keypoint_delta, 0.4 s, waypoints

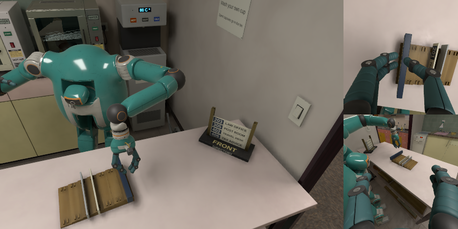R -733 518 809, 85 31 -44, -45 -3 -89, 126, tips 0 -75 146, 12 74 147, -12 74 147. L -145 694 550, 12 96 -26, -87 -3 -49, 10, tips 0 14 145, 12 -14 147, -12 -13 146. Base. Camera 842, 2 61 79, 100 -4 0

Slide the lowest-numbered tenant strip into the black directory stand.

R500501500499499500500499500 L362560446490512572492505568t500499500i500500500m500501500
